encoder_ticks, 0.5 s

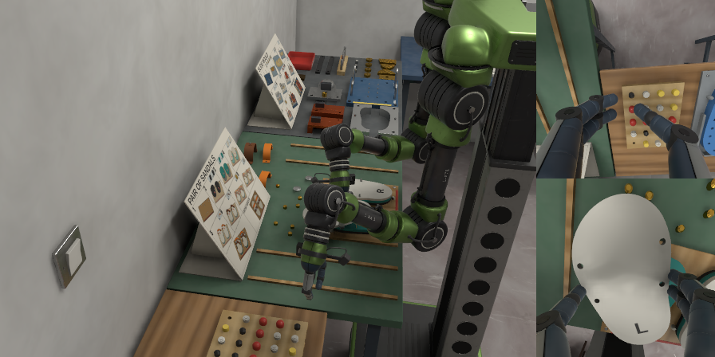R joints -37 -3 119 38 -98 120, 331 58 92, 0 1 -100, 32 -95 -1, 109, tips 0 -63 146, 12 64 147, -12 64 146. L joints 33 -3 130 -29 -96 -143, 358 461 152, 0 0 -100, 16 99 0, 22, tips 0 20 145, 12 -19 147, -12 -19 147. Torso joints 638. Base. Camera 270 1446 1139, 16 -81 -56, -98 -19 0
1621,2011,3397,2484,939,3411,109,0,-63,146,12,64,147,-12,64,146,2418,2011,3523,1720,953,422,22,0,20,145,12,-19,147,-12,-19,147,638,0,0,2048

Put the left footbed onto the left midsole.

1672,1774,3555,2368,1144,3599,94,0,-36,147,12,41,149,-12,40,148,2417,2012,3521,1719,954,423,22,0,20,146,12,-19,147,-12,-19,147,638,0,0,2048
